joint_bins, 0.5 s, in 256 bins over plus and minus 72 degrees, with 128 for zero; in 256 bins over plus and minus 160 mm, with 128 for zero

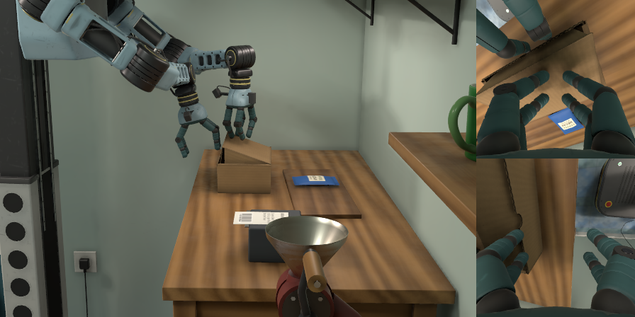R joints 54 -3 -94 81 -140 82 88, 379 108 94, 24 1 -97, -97 -3 -24, 82, tips 18 -50 131, 19 49 131, -19 49 131, -19 -49 131. L joints 43 20 -53 84 -136 98 109, 494 110 140, 1 1 -100, 44 90 1, 16, tips 19 17 131, 19 -16 131, -19 -17 131, -19 17 131. Torso joints 895. Base. Camera 654 -1688 524, -9 97 -25, 100 9 0

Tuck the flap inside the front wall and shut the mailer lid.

128 140 132 141 138 132 124 135 128 138 128 128 118 128 128 118 128 128 137 128 125 128 126 126 126 123 128 47 128 128 128 128 127 128 128 128 128 128 128 128 128 128 128 128
